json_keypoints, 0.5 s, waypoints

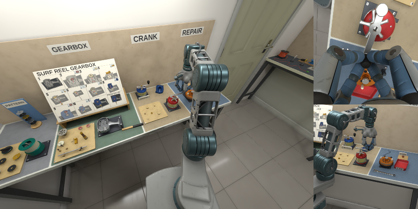R 621 -99 159, 0 0 -100, 98 -20 -1, 14, tips 0 -16 156, 17 0 157, 0 17 157, -17 0 156. Camera 20 154 667, 68 -8 -72, -11 -99 0
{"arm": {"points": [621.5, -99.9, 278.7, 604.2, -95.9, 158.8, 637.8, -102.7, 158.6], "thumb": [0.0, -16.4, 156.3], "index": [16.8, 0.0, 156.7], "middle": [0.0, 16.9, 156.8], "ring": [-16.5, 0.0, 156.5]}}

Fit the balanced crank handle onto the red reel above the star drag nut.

{"arm": {"points": [616.1, -93.3, 277.4, 609.9, -95.4, 157.2, 629.9, -99.7, 157.9], "thumb": [0.0, 5.2, 142.8], "index": [-16.3, 0.0, 133.4], "middle": [0.0, -16.2, 133.4], "ring": [16.4, 0.0, 133.2]}}
